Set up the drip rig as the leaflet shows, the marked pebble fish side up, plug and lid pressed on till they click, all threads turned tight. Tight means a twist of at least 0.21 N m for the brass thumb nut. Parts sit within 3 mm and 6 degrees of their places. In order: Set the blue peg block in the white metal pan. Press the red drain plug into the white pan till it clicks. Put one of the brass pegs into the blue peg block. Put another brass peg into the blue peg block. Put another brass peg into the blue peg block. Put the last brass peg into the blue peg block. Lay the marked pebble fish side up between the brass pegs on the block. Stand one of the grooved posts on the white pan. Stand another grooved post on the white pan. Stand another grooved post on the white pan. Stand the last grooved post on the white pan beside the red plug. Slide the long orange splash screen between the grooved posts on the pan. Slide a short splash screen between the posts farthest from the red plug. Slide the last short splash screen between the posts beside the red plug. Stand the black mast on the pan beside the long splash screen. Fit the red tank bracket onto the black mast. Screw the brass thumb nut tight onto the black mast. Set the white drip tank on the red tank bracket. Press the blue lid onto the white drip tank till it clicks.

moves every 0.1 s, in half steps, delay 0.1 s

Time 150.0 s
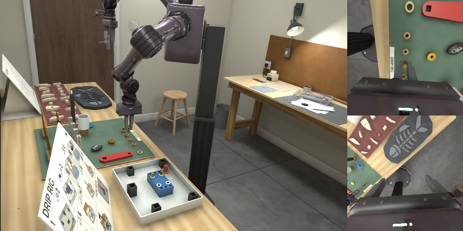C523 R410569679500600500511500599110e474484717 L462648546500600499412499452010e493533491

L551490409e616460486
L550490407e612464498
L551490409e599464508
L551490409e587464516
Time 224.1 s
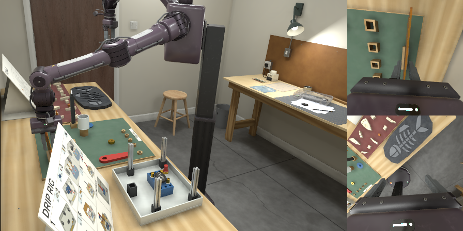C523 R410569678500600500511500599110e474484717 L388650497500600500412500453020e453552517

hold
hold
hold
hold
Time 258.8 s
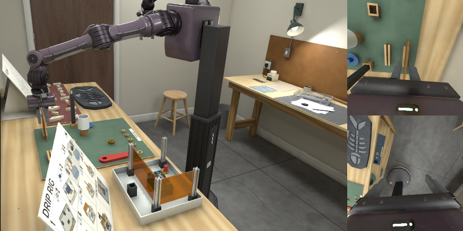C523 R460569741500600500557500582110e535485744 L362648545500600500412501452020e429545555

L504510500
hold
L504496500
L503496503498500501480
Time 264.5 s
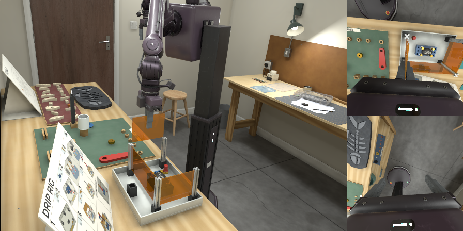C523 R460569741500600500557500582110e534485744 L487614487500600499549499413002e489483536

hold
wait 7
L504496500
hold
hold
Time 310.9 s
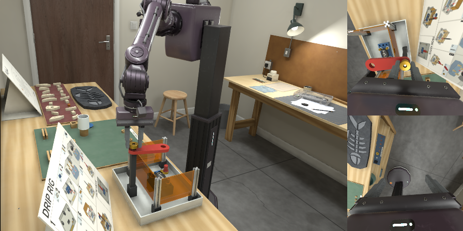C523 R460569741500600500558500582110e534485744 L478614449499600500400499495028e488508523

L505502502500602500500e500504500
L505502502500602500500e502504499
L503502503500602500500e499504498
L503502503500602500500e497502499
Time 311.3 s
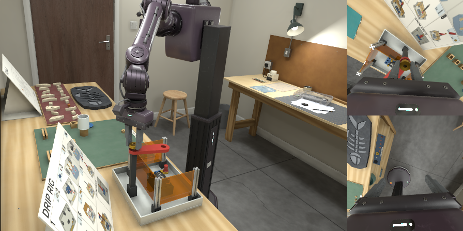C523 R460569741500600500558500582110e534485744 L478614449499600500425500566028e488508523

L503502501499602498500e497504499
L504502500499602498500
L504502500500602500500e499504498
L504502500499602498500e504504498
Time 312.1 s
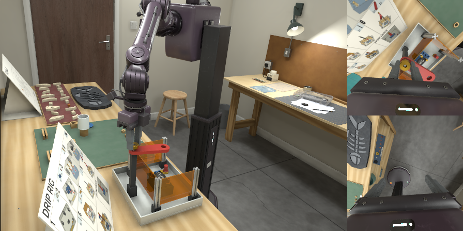C523 R460569741500600500557500582110e534485744 L478614449499600499565501576028e487507523

L504502500500558500500
L504502500500520500500
hold
hold
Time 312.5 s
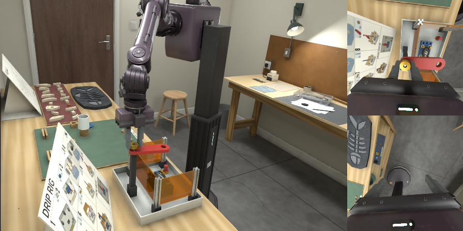C523 R460569741500600500557500582110e534485744 L478614449499600499588501548028e486507523

L502498499500500500500
hold
hold
hold
L504500500500498500512
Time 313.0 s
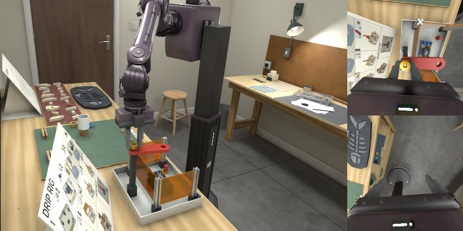C523 R460569741500600500557500582110e534485744 L478614449499600499588501548028e486507523

hold
hold
hold
hold
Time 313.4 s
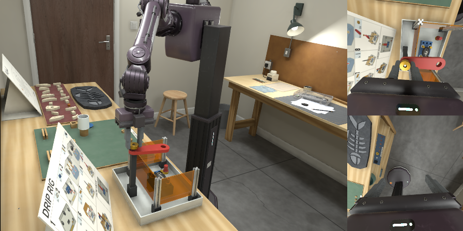C523 R460569741500600500558500582110e534485744 L478614449499600499588501548035e486507523

hold
L503498501
L503498501500468500500
L503500503500424500500
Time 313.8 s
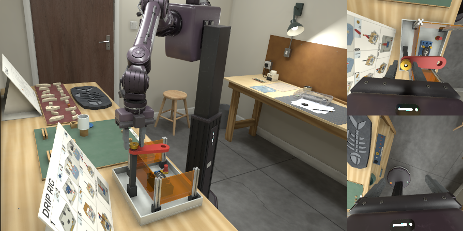C523 R460569741500600500557500582110e534485744 L478614449500600499582501557040e486507523

L503500501500402500500
L503500501501396502500
L504498500501394502500
L504498500500394500500
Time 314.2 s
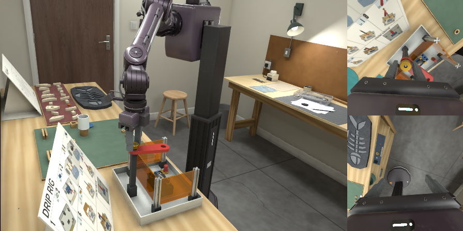C523 R460569741500600500558500582110e534485744 L478614449499600500519501598040e490509522

L503498501500396500500
L501500502501396502500e517530493
L503500501501394502500
L503500501503394501500
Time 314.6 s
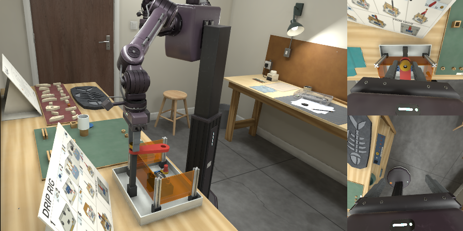C523 R460569741500600500558500582110e534485744 L478614449499600500442500581040e494514521

L504498500502396499500
L503498501502396499500
L503498501500396500500
L503498501500394500500
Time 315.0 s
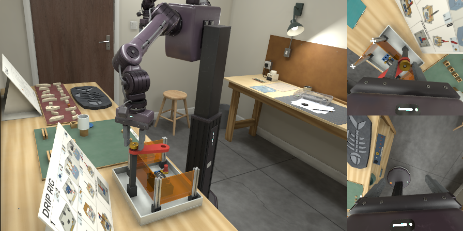C523 R460569741500600500557500582110e534485744 L478614449499600500401499515040e495520521

L504498500501394502500
L503500501501396502500
L503500501502396499500
L503498501502394499500
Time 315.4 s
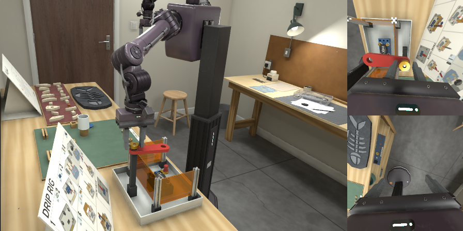C523 R460569741500600500557500582110e534485744 L478614449499600500421499439040e495526520

L503498501500394500500e500508500
L503498503500396500500e504498500
L503498503501396502500e503498501
L503498503501394502500e500502500
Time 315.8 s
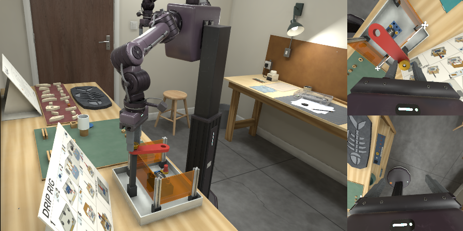C523 R460569741500600500557500582110e534485744 L478614449499600499489499401040e496527520

L504500500500394500500e498500501
L503500501500394500500e498498501
L503498501501394502500e498502501
L503498501501394502500e496502502
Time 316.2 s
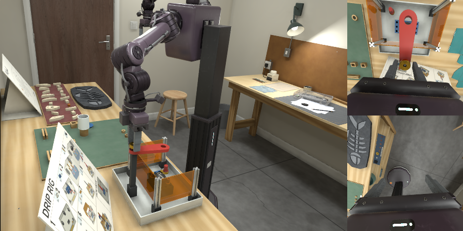C523 R460569741500600500558500582110e534484744 L478614449499600499564500423040e496527520

L503498501503394501500e491502499
Re499500498 L503498501501394502500e493500499
L503498501501394502500e497500497
L505498502501394502500e498502501
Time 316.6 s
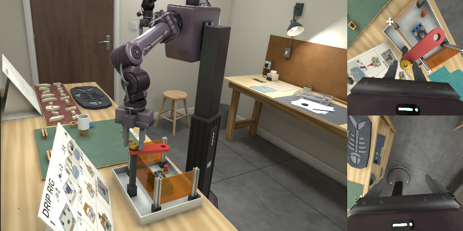C523 R460569741500600500557500582110e534485744 L478614449499600499600501494040e496526520

L503500503500394500500e496508502
L503498501500394500500
L503500501501426502500
L503500501501470502500
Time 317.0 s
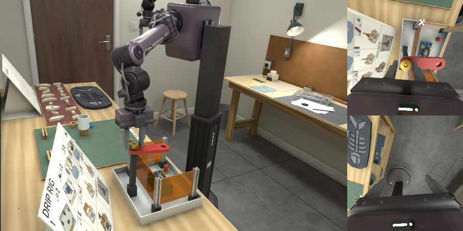C523 R460569741500600500558500582110e534484744 L478614449499600499580501561040e495529520

L503498501500494500500
L503498501500500500460
hold
hold
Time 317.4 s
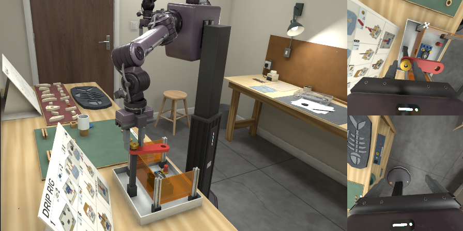C523 R460569741500600500557500582110e534484744 L478614449499600499578501563040e494529520

hold
hold
hold
L503498503500502500500
L503498501500532500500
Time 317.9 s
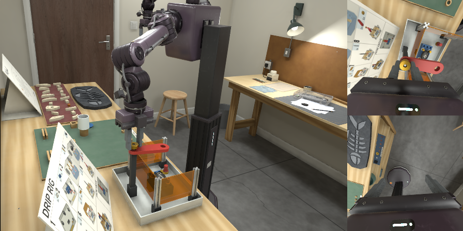C523 R460569741500600500558500582110e534484744 L478614449499600499578501563029e494529520

L503498501500576500500
L503498501499600498500e506474500
L503498503497604499500
L505498502498606501500
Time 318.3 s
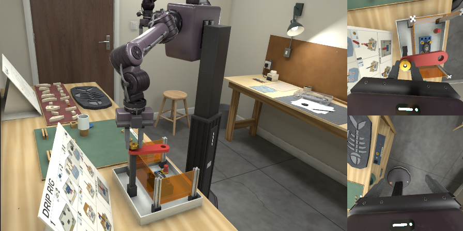C523 R460570741500600500557500582110e534486744 L478614449500600499600500510029e496524520

L504498500500606500500
L503498501500604500500
L503498501499604498500
L503498501499606498500
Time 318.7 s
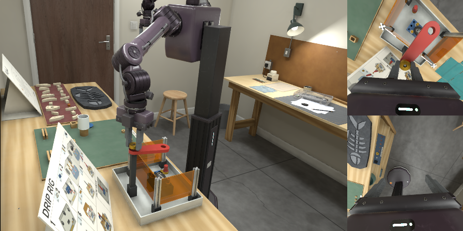C523 R460569741500600500557500582110e534485744 L478614449499600499576500435029e496519521

L503498503499606498500
L505498502498606501500
L504498500498606501500
L504498500499604498500
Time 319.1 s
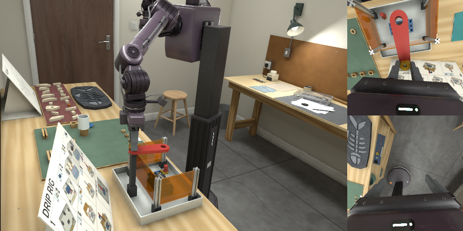C523 R460569741500600500557500582110e534485744 L478614449498600499505499400029e494513522

L503498501499604498500
L503498501500604500500
L503498501498606501500
L503498501498606501500
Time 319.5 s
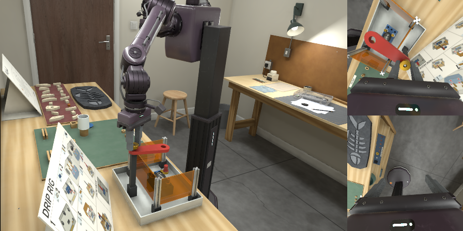C523 R460569741500600500557500582110e534485744 L478614449499600500432499427029e490509523

L503498501500604500500
L503498501500606500500e491498499
L503498501500606500500e497500499
L504498500498604501500e499502498
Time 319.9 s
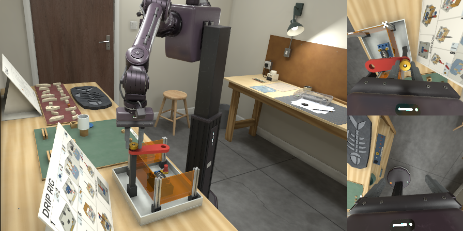C523 R460569741500600500557500582110e534485744 L478615449499600500400499499029e488508523

L505498502498606501500e499502498
L503498501497606499500e499502498
L503500501499606498500
L504498500500606500500e494502500
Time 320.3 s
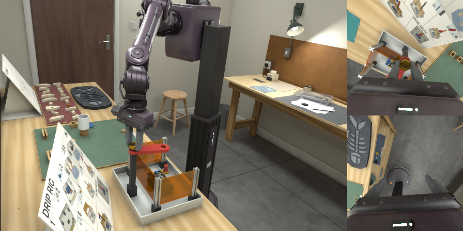C523 R460569741500600500558500582110e534485744 L478615449499600500430500571029e487508523

L504498500500606500500e502504499
L503500501498606501500e502502499
L503500501498606501500e498500501
L503500501499606498500e497504499
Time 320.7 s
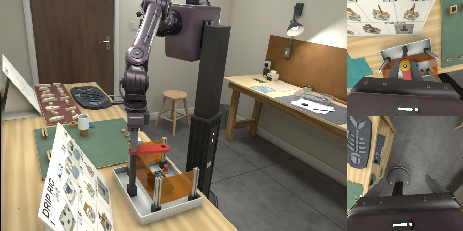C523 R460569741500600500557500582110e534485744 L478615449499600500503500600029e488508523

L503500501499606498500
L503500501500606500500
L503500501500606500500
L503500501500574500500
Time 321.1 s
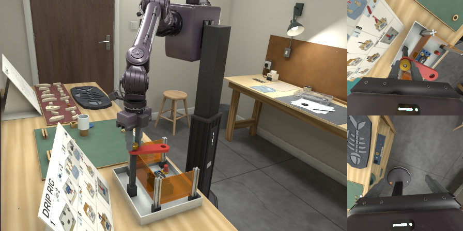C523 R460569741500600500558500582110e534485744 L478615449500600499574501567029e486508523

L504498500500532500500
hold
hold
L503498501500498500511
